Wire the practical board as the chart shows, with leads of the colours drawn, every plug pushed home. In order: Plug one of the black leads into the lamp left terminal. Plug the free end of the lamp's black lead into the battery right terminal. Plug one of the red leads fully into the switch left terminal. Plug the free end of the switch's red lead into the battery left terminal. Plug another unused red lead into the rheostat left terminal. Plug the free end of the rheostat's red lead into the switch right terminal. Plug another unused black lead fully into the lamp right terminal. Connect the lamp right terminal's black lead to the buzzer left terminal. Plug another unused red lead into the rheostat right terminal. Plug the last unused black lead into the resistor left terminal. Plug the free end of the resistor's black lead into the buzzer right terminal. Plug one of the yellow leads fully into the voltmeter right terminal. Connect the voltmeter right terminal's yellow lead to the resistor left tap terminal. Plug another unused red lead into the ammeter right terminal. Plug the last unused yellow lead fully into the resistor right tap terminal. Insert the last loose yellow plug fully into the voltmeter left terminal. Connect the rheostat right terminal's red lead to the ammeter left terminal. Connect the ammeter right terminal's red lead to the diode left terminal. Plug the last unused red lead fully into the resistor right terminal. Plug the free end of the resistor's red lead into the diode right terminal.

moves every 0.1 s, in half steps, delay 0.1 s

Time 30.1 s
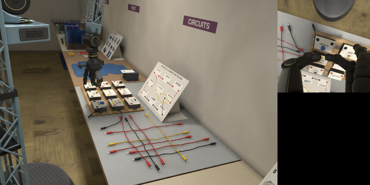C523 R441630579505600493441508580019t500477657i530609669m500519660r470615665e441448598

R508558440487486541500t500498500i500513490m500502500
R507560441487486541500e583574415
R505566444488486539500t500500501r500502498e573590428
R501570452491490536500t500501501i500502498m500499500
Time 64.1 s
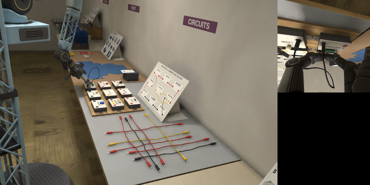C523 R415648648555576536448497585000t500486659i530625657m500509661r470622659e396485651

Rt500518488i500493506m500474480r500494505
Ri500492506r500492506
Ri500492506r500494504
R497508500i500492506r500496503
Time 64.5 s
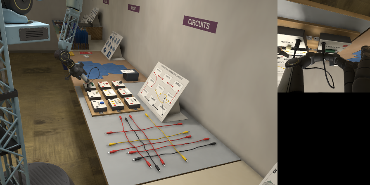C523 R415648648555576536448497585000t500487659i530615665m500509661r470610669e396485651

R497514500i500492505r500499500
R497520500i500492505r500501499
R502526501i500492505
R502522501i500492505r500495503
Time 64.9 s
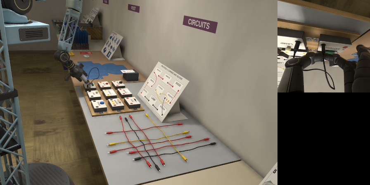C523 R415649648555575536448497585000t500487658i530606671m500510661r470608670e395487651

R502526501i500492504
hold
hold
R499522502i500496501m500472482r500498501
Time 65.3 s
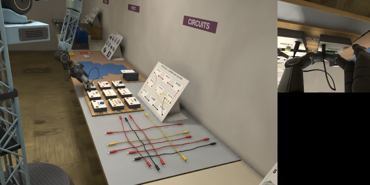C523 R415650648555576536448497585001t500487657i530597675m500511660r470603673e395487651

hold
R499520502t500517491i500498501m500473483
R499514502t500506501i500508497m500486496r500505497
R499508502t500477516i500517491m500516512r500514491
R499506502t500460517i500519489m500547517r500515490
Rt500453516i500516489m500553515r500513490
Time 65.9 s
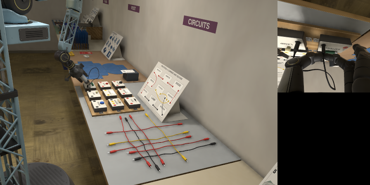C523 R414649648554576536448497585007t500485661i530606671m500515667r470610669e395486651

Rt500448513i500515488m500537506r500511491
Rt500474503i500511491m500514501r500509493
Rt500489500m500503500
Rt500496498
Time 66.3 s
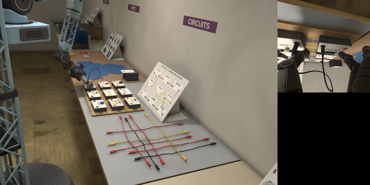C523 R415651648555576536448497585102t500436677i530623658m500561678r470624657e395488651

R498494496t500501497
R494488495r500502498
R485476490r500502498e497482497
R480468486
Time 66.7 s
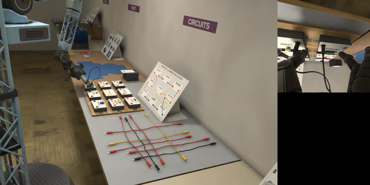C523 R414649648555576536448497585101t500436675i530625657m500561678r470623658e395486651

R476462482t500501501
R475460480497500503500
R482462480492502506500r500503497
R494466479487502510500
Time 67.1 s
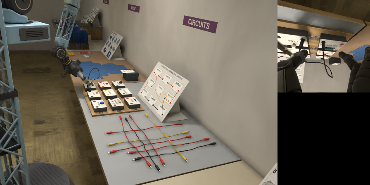C523 R409641644553577535448497585101t500437675i530625657m500561678r470623659e393477650

R507472482482502516500
R514476483478504521500
R520478485475504524500e526420456
R521480484474504522500e519426458
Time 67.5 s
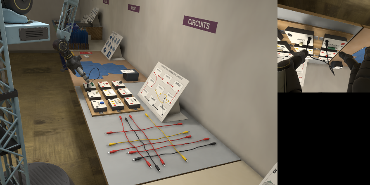C523 R410635640544587523449503586100t500437675i530625657m500561678r470622659e396461643

R523480485472504524500e502434466
R523480485474504525500e483442476
R523478485474504525500e462452489
R523478485475504524500
